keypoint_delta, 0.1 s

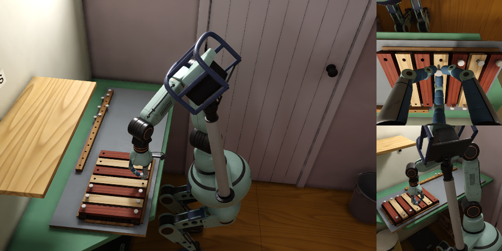R -120 1153 1013, 0 100 0, -55 0 -83, 11, tips 0 -14 146, 11 6 146, -12 7 146. Base. Camera 1262, 4 65 76, 100 -6 0

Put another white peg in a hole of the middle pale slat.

R502504496495500489507500507t500512494i487490491m513492492 B500500500
